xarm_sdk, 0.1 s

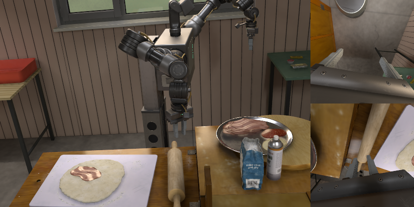R 152 -652 210, -5 4 -100, -76 -64 1, 27. L 478 296 308, 0 0 -100, 0 100 0, 110. Base. Camera 378 -1934 978, -22 88 -43, 98 20 -9
right.set_servo_cartesian([151.6, -651.9, 210.2, 179.5, 3.5, -49.9])
right.set_gripper_position(210)
left.set_servo_cartesian([478.0, 296.1, 308.2, 180.0, 0.0, -180.0])
left.set_gripper_position(850)
base.move(0.0, 0.0, 0.0)

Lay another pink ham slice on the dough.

right.set_servo_cartesian([227.8, -604.9, 211.3, 180.1, 0.1, -42.4])
left.set_servo_cartesian([478.0, 296.3, 308.1, 180.0, 0.0, -180.0])
base.move(-0.2, 0.0, 0.0)
